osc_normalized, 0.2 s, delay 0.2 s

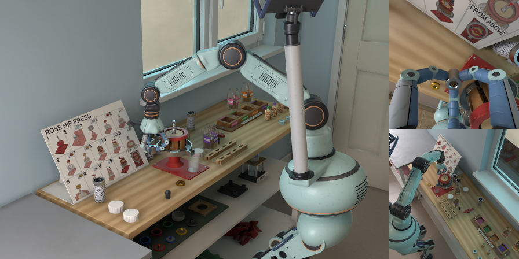R 496 322 107, 0 -1 -100, 3 -100 1, 22, tips 0 -20 132, 16 9 132, -17 9 132. Base. Camera -819 1816 1041, 55 -74 -39, -80 -60 1

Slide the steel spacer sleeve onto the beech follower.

[-0.036, -0.193, 0.240, 0.006, 0.015, -0.020, 0.89, 0.000, 0.000, 0.000, 0.000, 0.000, 0.000, 0.000, 0.000, 0.000, 0.000, 0.000, 0.000]
